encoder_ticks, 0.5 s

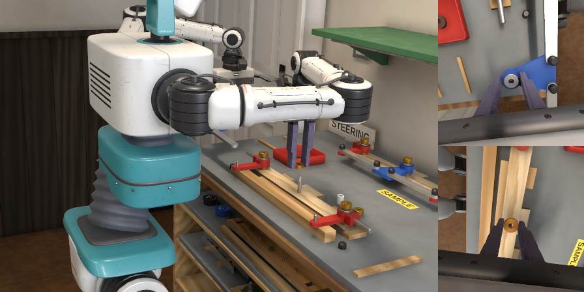R joints 91 18 -87 94 91 -94 -14, 440 -31 115, -1 -1 -100, 100 1 -1, 31. L joints 120 64 -121 105 101 -83 -53, 437 351 124, 0 0 -100, -100 -1 0, 39. Torso joints 375. Base. Camera -373 -1205 623, 42 85 -32, 90 -43 3
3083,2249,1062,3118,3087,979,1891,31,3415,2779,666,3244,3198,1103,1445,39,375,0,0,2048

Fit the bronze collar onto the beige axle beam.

3076,2270,1059,3135,3081,984,1885,0,3415,2776,666,3240,3202,1098,1444,29,375,0,0,2048
